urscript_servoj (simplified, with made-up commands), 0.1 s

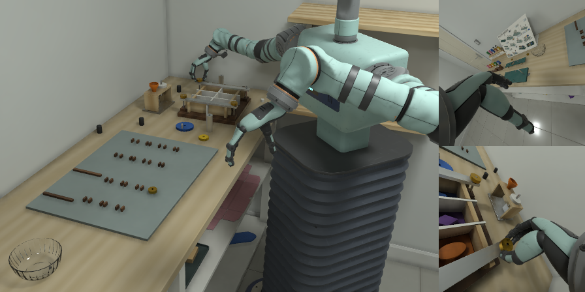R joints -18 62 58 40 110 -88 -39, 131 -803 89, 3 3 -100, 97 -24 2, 22, tips 13 21 104, 20 56 106, 5 55 105. L joints 72 88 -44 113 108 -93 73, 484 314 362, 0 0 -100, -100 0 0, 81, tips 13 10 103, 18 -89 104, 3 -90 105. Torso joints 294. Base. Camera 898 1032 828, -38 -79 -48, -91 42 2
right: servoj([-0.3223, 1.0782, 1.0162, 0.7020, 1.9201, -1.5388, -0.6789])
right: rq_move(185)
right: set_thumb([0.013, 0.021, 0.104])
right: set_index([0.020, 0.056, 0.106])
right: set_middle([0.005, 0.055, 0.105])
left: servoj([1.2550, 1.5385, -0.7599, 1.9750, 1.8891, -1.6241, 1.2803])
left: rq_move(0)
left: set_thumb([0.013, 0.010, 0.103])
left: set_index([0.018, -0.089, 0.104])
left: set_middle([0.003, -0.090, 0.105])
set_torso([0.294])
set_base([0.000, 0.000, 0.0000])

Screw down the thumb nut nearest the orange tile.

right: servoj([-0.4947, 0.9644, 0.9577, 1.0758, 1.6691, -1.2231, -0.1403])
right: rq_move(247)
right: set_thumb([0.016, 0.051, 0.092])
right: set_index([0.018, 0.041, 0.100])
right: set_middle([0.005, 0.042, 0.099])
left: servoj([1.2547, 1.5361, -0.7606, 1.9726, 1.8873, -1.6240, 1.2793])
set_base([0.000, 0.000, -0.0001])
